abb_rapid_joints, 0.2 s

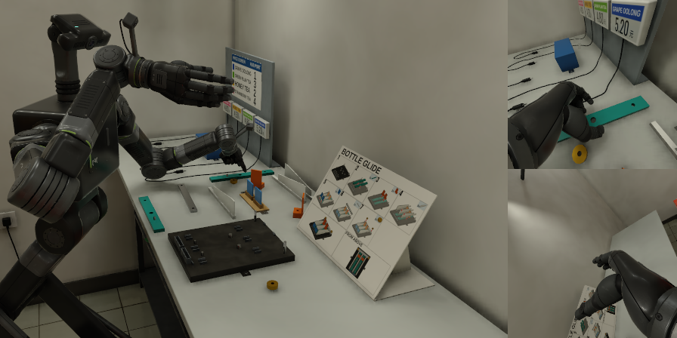R joints 96 58 -44 126 -134 91 -36, 470 -244 547, 83 54 -11, 54 -84 -8, 96, tips 15 -12 123, 21 106 124, 4 106 125, -13 107 122, -28 104 102. L joints 11 37 10 104 -9 -108 110, 395 573 48, 39 22 -89, 49 -87 0, 32, tips 15 -14 124, 15 -79 125, 6 -43 75, -10 -40 66, -22 -39 60. Torso joints 315. Base. Camera 677 -1246 721, -12 93 -35, 99 13 2
T_ROB_R: MoveAbsJ [96.3,58.3,-44.1,126.4,-133.9,91.3,-36.3], vmax, fine, tool0;
T_ROB_R: g_MoveTo 96.0;
T_ROB_R: Set_thumb [14.9,-12.0,123.1];
T_ROB_R: Set_index [21.1,105.6,124.2];
T_ROB_R: Set_middle [3.9,106.3,125.3];
T_ROB_R: Set_ring [-12.5,106.7,121.6];
T_ROB_R: Set_little [-28.2,104.4,102.2];
T_ROB_L: MoveAbsJ [11.0,37.4,9.8,104.1,-8.9,-108.1,110.2], vmax, fine, tool0;
T_ROB_L: g_MoveTo 32.2;
T_ROB_L: Set_thumb [14.8,-14.1,124.3];
T_ROB_L: Set_index [14.7,-79.3,125.2];
T_ROB_L: Set_middle [6.5,-43.3,74.6];
T_ROB_L: Set_ring [-10.1,-40.3,65.8];
T_ROB_L: Set_little [-21.7,-39.2,59.5];
Set_torso [314.6];
Set_base [0.0,0.0,0.0];

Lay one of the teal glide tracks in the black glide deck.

T_ROB_L: MoveAbsJ [9.8,36.4,10.0,103.3,-9.3,-106.1,111.1], vmax, fine, tool0;
T_ROB_L: g_MoveTo 32.0;
T_ROB_L: Set_thumb [14.9,-14.2,124.3];
T_ROB_L: Set_index [14.8,-79.5,125.2];
T_ROB_L: Set_ring [-10.1,-40.3,65.9];
T_ROB_L: Set_little [-21.5,-39.2,59.6];
Set_base [-0.2,-0.1,0.0];
